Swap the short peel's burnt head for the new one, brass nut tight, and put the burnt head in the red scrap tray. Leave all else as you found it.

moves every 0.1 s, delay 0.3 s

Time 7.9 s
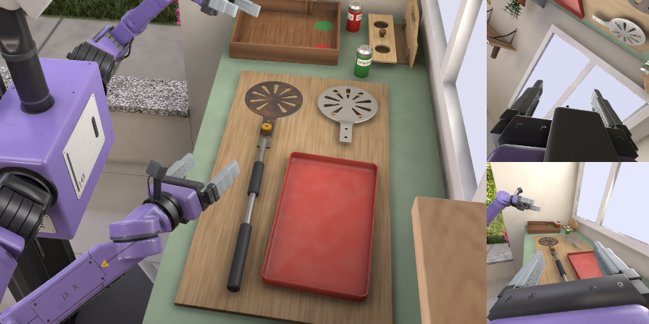C545 R484684431553507585582470451094e387701339 L500677554579507439553543574094e398731601

hold
R499503500495501502500
R497507500487502505500
R495512499478504508500
R494516497470505511500
R494519495466507513500
R493519493463508513500
R492519492463509513500
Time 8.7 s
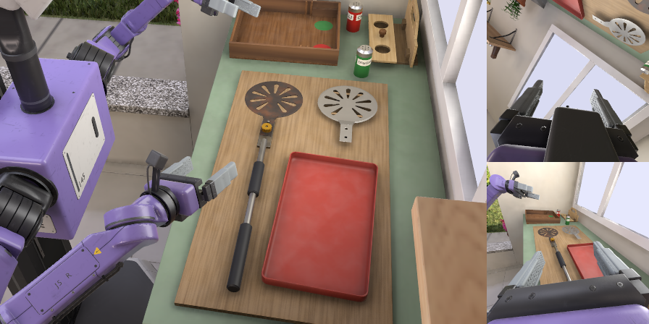C545 R483687431554523581583467455094e388699339 L500677554579507439553543574094e398731601

R492518491462509513500
R491517491462508513500e524449518
R491516491462508513500e526449522
R491514492465507511500e527455525
R491512493469506510500e523459526
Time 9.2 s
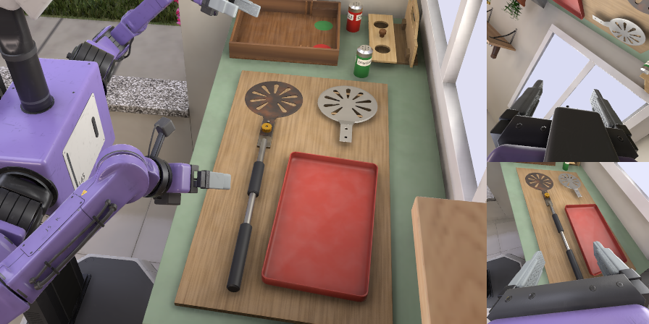C545 R480695428552570549585461464094e395684342 L500677554579507439553543574094e398731601

R493508495478504507500
hold
R499502498495501502500
hold
hold
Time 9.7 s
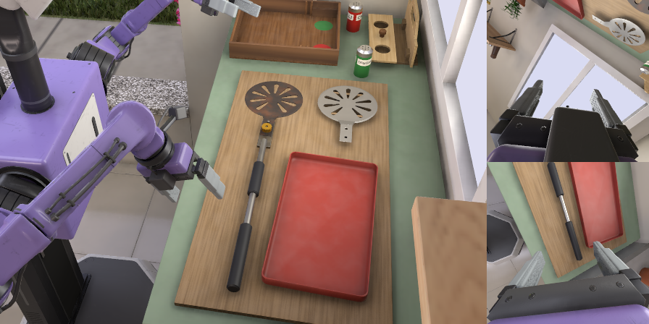C545 R477700425544590508588460474094e405666352 L500677554579507439553543574094e398731601

hold
B501500495
B502500481
B504500462
R500500498 L501500498 B506500445
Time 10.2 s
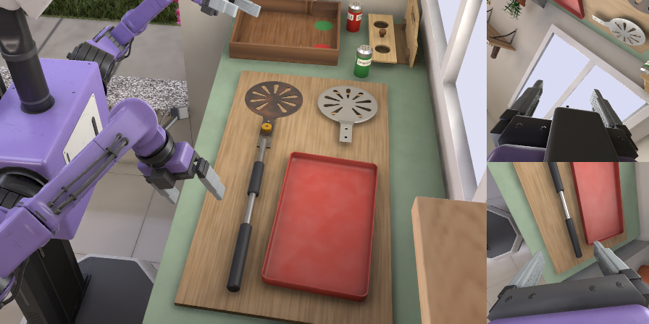C545 R477700424543590506588460474094e406664353 L500677554579507439553543574094e398731601

R499500498 L501500497 B508500435
B508500431
B507500435
B506500445
B505500461
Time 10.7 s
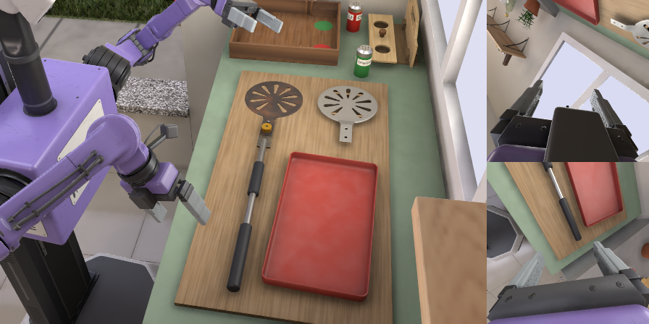C545 R470700408543590499583460461094e391664350 L514677532568507427564543564094e417731597

R500500501 B503500480
R501500501 L500500502
hold
hold
R500500500
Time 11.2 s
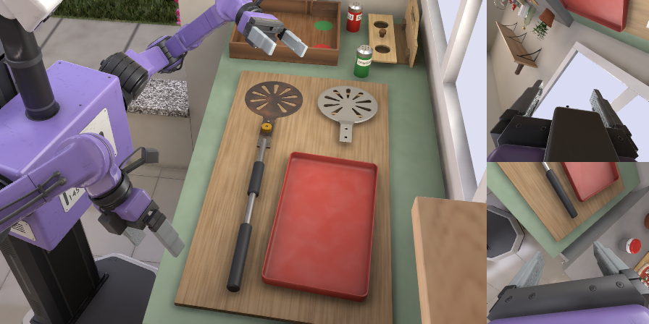C545 R461700395542590493576460449094e372664349 L523677511557507418572543554094e440731588

hold
hold
hold
L501506501510500496466
L502512502522500491500
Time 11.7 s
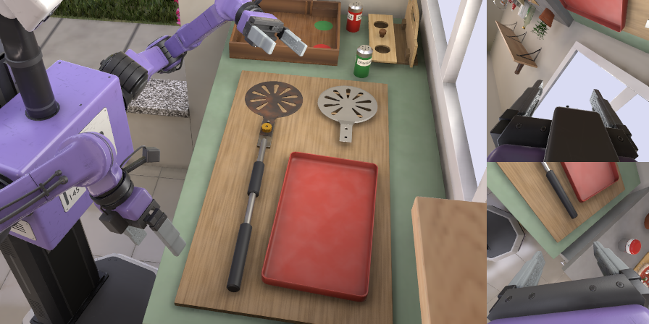C545 R462700396542590493576460449094e373664349 L523677512558507419572543555094e439731588

L503521503538502485500
L504527504549505481500
L504530506556510480500
L504531507558513480500
L504530508558518482500
L504530508558521485500
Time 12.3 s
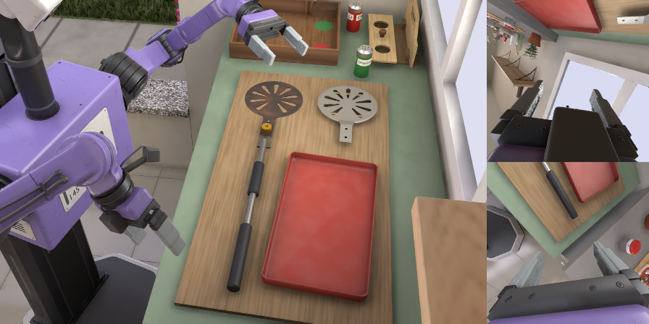C545 R462700396542590493576460449094e373664349 L524684514559531425578502562064e442722591

L504529509558524488500
L503529509557527491500
L502528509555531495500
L501528509554533499482
L497529506550537504500
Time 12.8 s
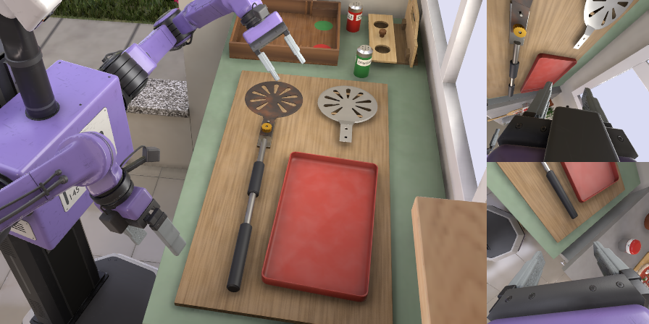C545 R462700396542590493576460449094e373664349 L526696517554568450583448520060e449710591

L491532503545541509500
L483535497536545515500
L475538492527548521500
L470540487517549525500
L468540485510547526500
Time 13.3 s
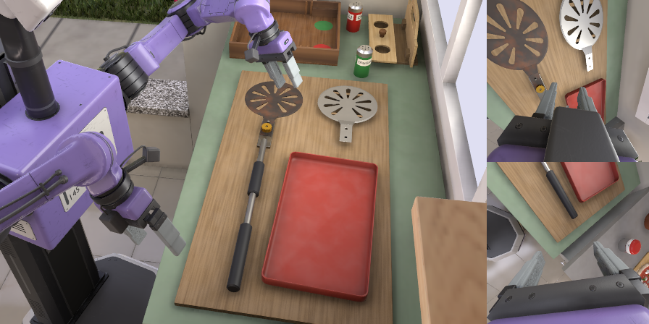C545 R462700396542590493576460449094e373664349 L525708520540591489571462441042e460698586

L475536488505535520500
L484529493502521512500
L493518497501509506500
L497508499500503502500
hold
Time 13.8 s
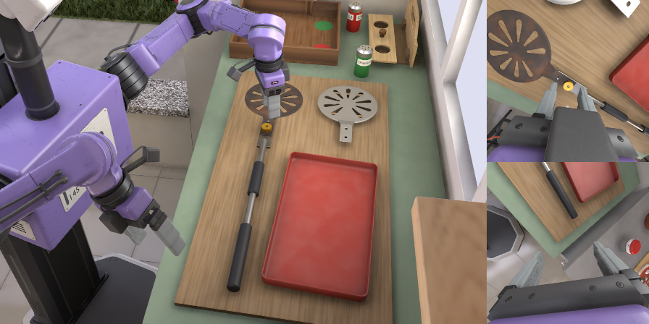C545 R462700396542590493576460449094e373664349 L514725515505600500520499402042e466695582

hold
L500500500
L500501500500500500492
L500508498
L499515496
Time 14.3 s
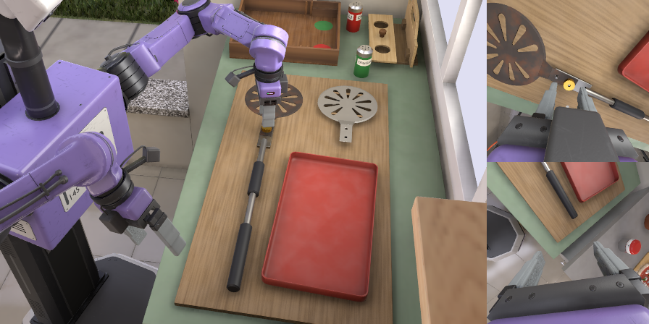C545 R462700396542590493576460449094e373664349 L512729514500600500512500401042e466695582

L499521496
L499520497
L500514499
hold
hold
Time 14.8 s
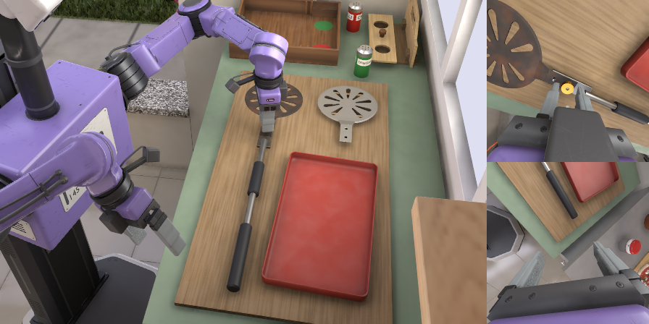C545 R462700396542590493576460449094e373664349 L512735513500600500512500401034e466696582

L500500500500500500466
hold
hold
hold
hold
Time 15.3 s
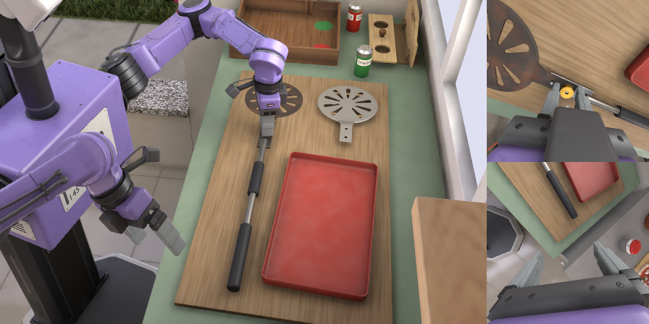C545 R462700396542590493576460449094e373664349 L512737513500600500512500401023e466697582

hold
L500500500500486500500
L500500500500470500500
L500500500500451500500
L500500500500439500500
L500500501500432500500
L500500501500430500500
L500500501500430500500
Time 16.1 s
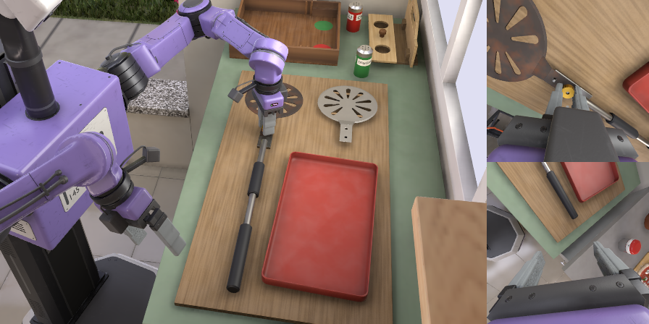C545 R462700396542590493576460449094e373664349 L512737513500600500539500408023e466697582

L500500500500430500500
L500500500500430500500
L499500500500429500500
L499500500500429500500
L499500500500429500500
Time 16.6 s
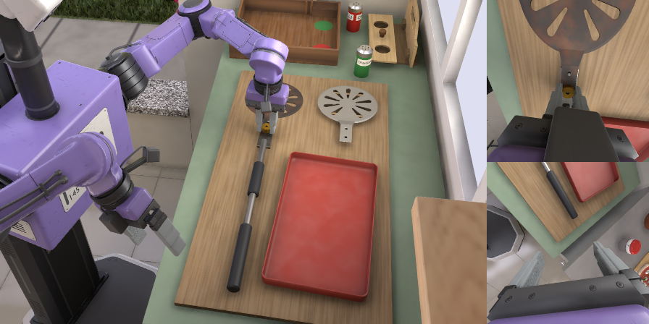C545 R462700396542590493576460449094e373664349 L512737513500600500599500484023e466697582

L499500500500430500500
L499500500500430500500e501504501
L499500500500430500500
L499500500500430501500
L499500500500430501500
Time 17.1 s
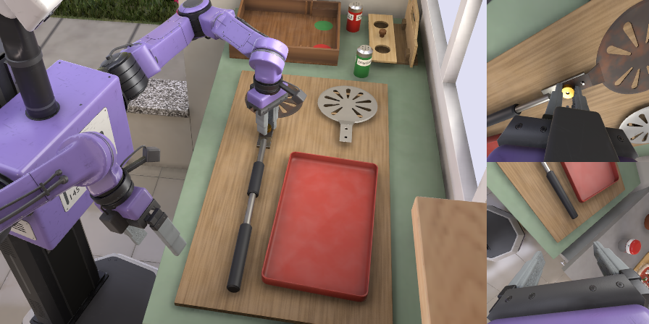C545 R462700396542590493576460449094e373664349 L512737513500600500563500578023e466697582

L499500500500429501500
L499500499500429500500
L500500499500429500500
L500500499500430500500
L500500499500430500500
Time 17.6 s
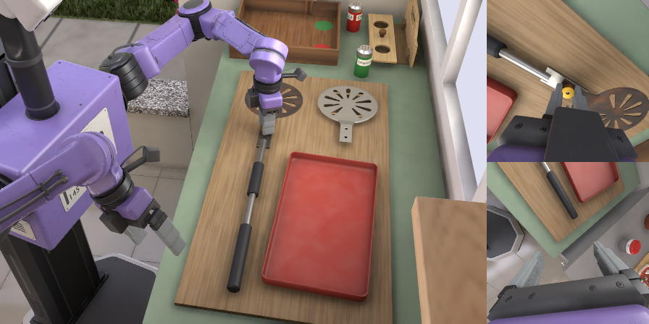C545 R462700396542590493576460449094e373664349 L512737513500600500466500594023e466698582

L500500499500430500500
L500500500500430500500
L500500500500430500500
L501500500500431500500
L501500500500438500500
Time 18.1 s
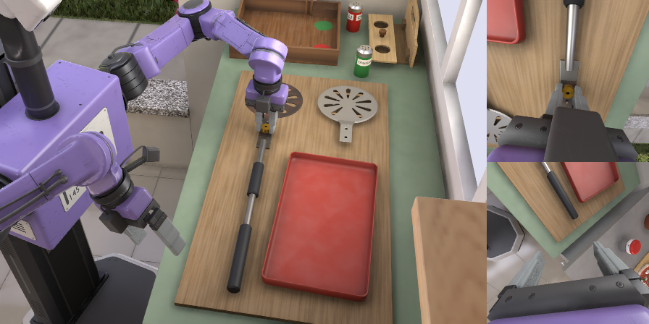C545 R462700396542590493576460449094e373664349 L512737513500600500402500518023e466698582

L501500500500449500500
L501500500500467500500
hold
hold
hold
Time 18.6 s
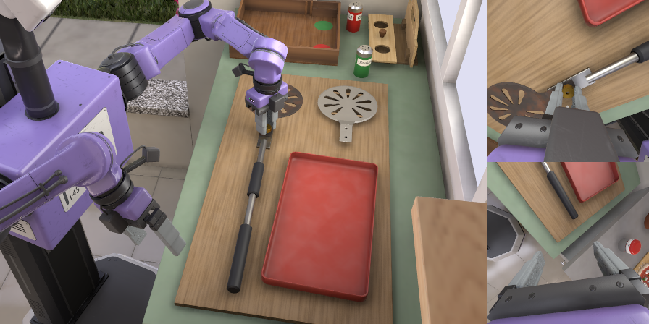C545 R462700396542590493576460449094e373664349 L512737513500600500429500430023e467698582

L500500500
L500500500500502500510
L500500500500514500509
L500500500500530500500
L500500500500548500500
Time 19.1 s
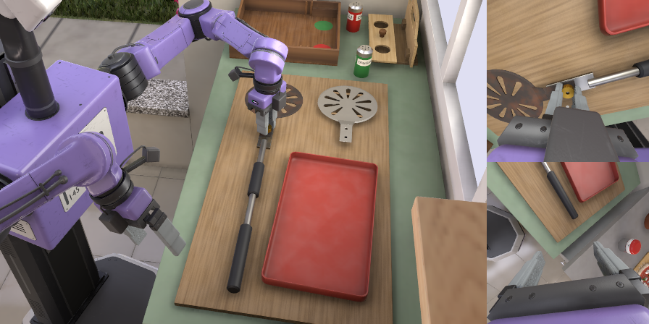C545 R462700396542590493576460449094e373664349 L512737513500600500439500421022e467698582

L500500500500560500500
L500500500500567500500
L500499500500570500500
L500500500500570500500e502503500
L500499500500570500500
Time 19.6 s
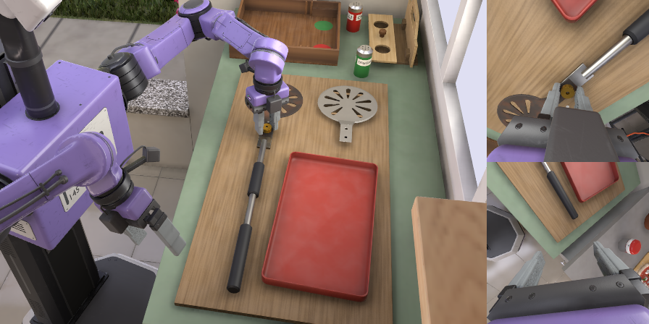C545 R462700396542590493576460449094e373664349 L512737513500600500403500475031e466698582

L499500500500570500500
L500500500500571500500
L500500500500571500500
L500500500500571500500
L500500500500570500500
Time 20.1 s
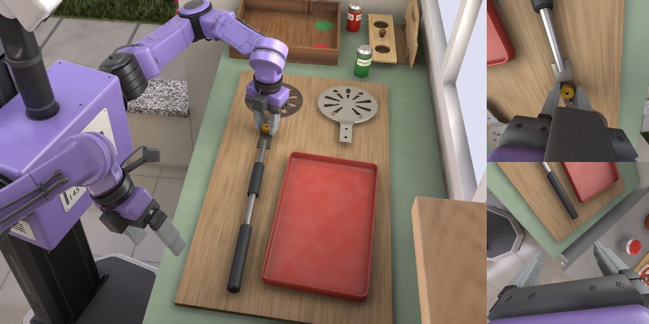C545 R462700396542590493576460449094e373664349 L512737513500600500423500563031e467698582

L500500500500570500500
L500500500500570500500
L500500500500570500500
L500500500499570500500
L500500500499570500500
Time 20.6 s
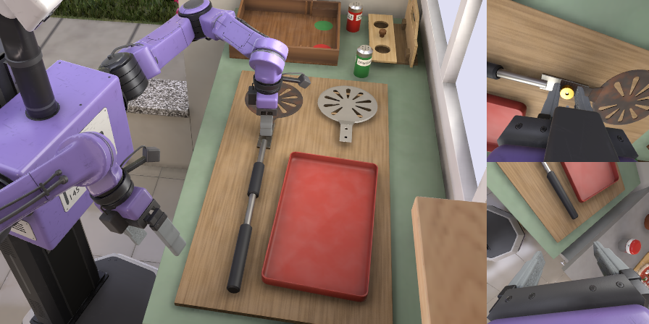C545 R462700396542590493576460449094e373664349 L512737513500600500526500597031e467698582

L500499500500571500500
L500499500500571500500
L499500500500571500500
L499500500500570500500
L500500500500570500500
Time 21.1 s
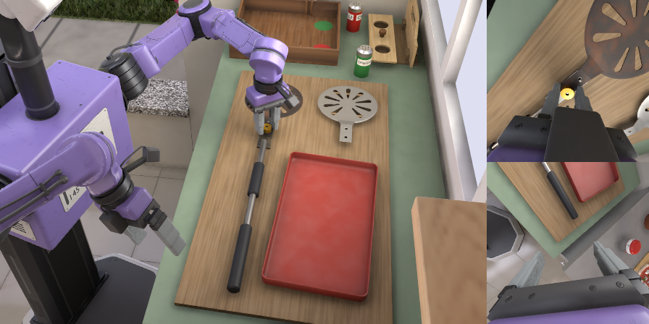C545 R462700396542590493576460449094e373664349 L512737513500600500593500536031e466697582

L500500500500570500500
L500500500500570500500
L500500500500569500500
L500500500500562500500
L500500500500549500469
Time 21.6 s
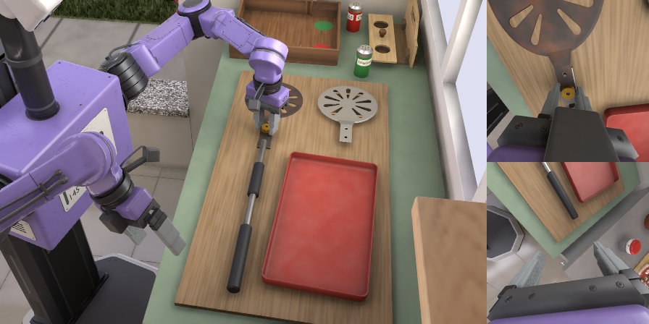C545 R462700396542590493576460449094e373664349 L512737513500600500579500438031e466697582

L500500500500518500500
L500500500500486500500
L500500500500457500500e502504500
L500500500500440500500
L500500500500432500500
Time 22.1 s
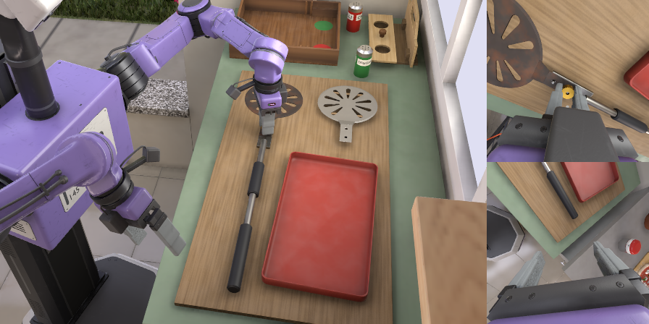C545 R462700396542590493576460449094e373664349 L512737513500600500522500402023e466696582

L500500500500430500500
L500500500500430500500
L500500500500430500500
L500500500500430500500
L500500500500430500500
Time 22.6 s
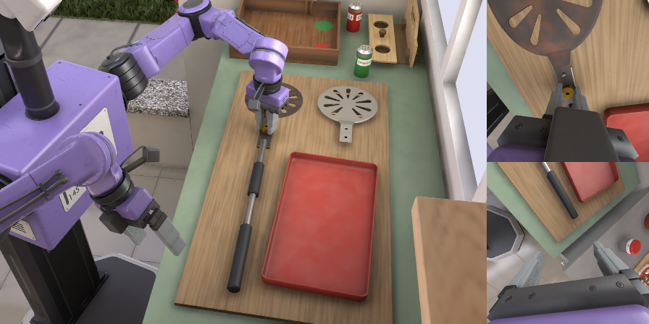C545 R462700396542590493576460449094e373664349 L512737513500600500589500455022e466697582

L500500500500429500500
L500500500500429500500
L500500500500429500500
L500500500500430500500
L500500500500430500500
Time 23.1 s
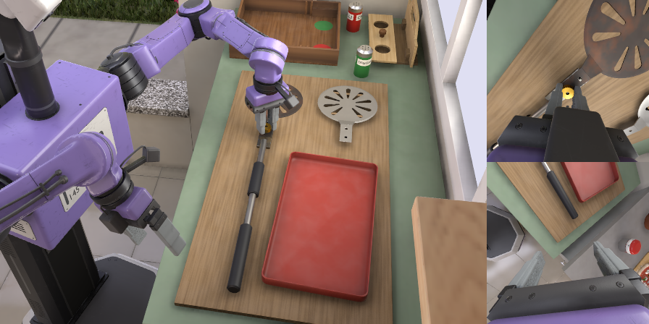C545 R462700396542590493576460449094e373664349 L512737513500600500584500554022e466697582

L500500500500430500500
L500500500500429500500
L500500500500429500500
L500500500500430500500
L500500500500430500500
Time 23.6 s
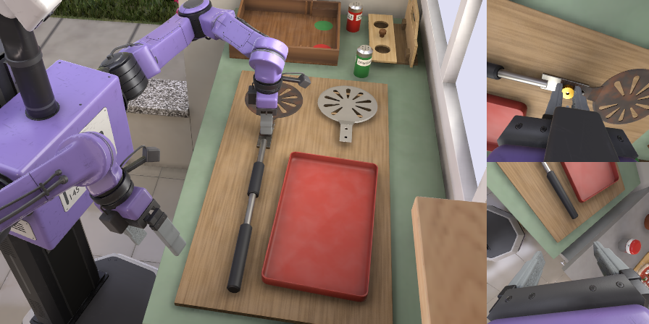C545 R462700396542590493576460449094e373664349 L512737513500600500486500599022e467697582

L500500500500430500500
L500500500500429500500
L500500500500429500500
L500500500500429500500
L500500500500430500500e502504500
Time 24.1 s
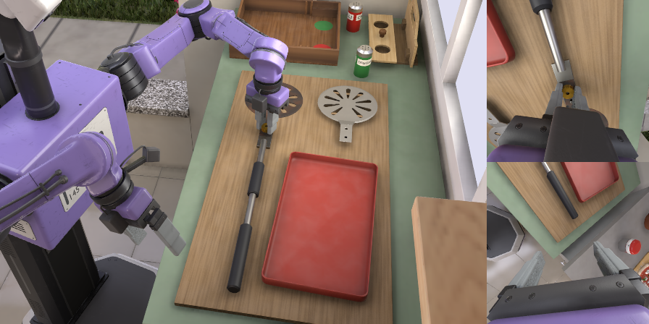C545 R462700396542590493576460449094e373664349 L512736513500600500412500547022e467698582

L500500500500431500500
L500500500500439500500
L500500500500449500500
L500500500500468500500
L500500500500484500500
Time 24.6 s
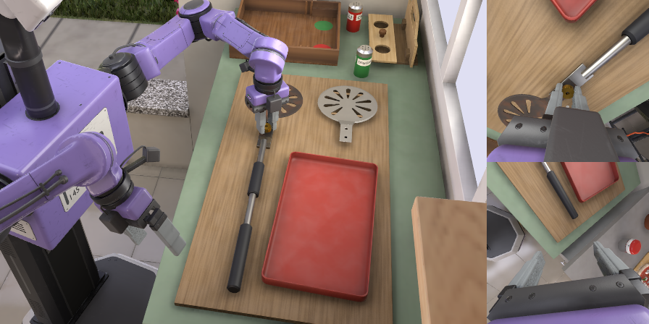C545 R462700396542590493576460449094e373664349 L512736513500600500414500448022e467698582

L500500500500495500500
hold
hold
L500500500500514500510
L500500500500530500509
